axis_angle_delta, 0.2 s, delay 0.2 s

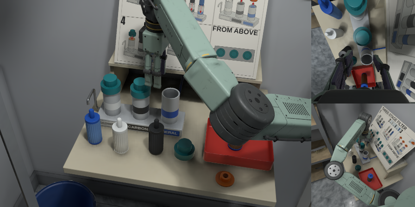R 693 37 201, -1 0 -100, 0 -100 0, 55. Base. Camera 398 799 791, 28 -71 -65, -93 -38 1

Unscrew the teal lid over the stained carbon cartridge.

position: 5.1 0.3 0.1; rotation: 0.15 -0.36 -0.92 1.8
base: 0.0 0.0 0.0
